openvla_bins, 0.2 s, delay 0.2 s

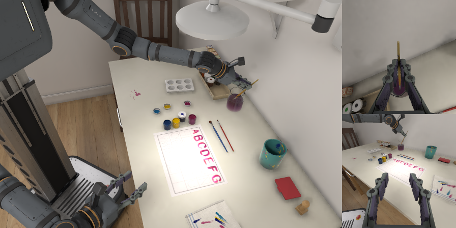R -108 199 763, 59 -37 71, 79 45 -41, 50. L 315 -121 1093, 82 32 48, -4 86 -51, 5. Camera 838, 0 -71 -71

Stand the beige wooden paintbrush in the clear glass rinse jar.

128 128 128 128 128 128 120 127 130 130 128 128 128 14
